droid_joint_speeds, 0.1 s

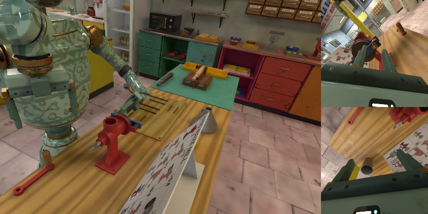R joints 136 58 -113 112 -104 114 -137, 409 -287 340, 0 0 -100, 50 87 0, 110. L joints 19 44 -39 107 149 -58 47, 368 70 152, 1 -100 1, -55 -1 -84, 38. Torso joints 372. Base. Camera 799 -523 622, -32 80 -51, 90 43 10

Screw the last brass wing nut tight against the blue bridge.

[0.00, -0.01, 0.00, 0.00, 0.00, 0.00, 0.00, 0.00, 0.09, 0.07, -0.14, -0.01, 0.09, 0.09, 0.88, 0.65, -0.001, 0.000, 0.000, 0.00]
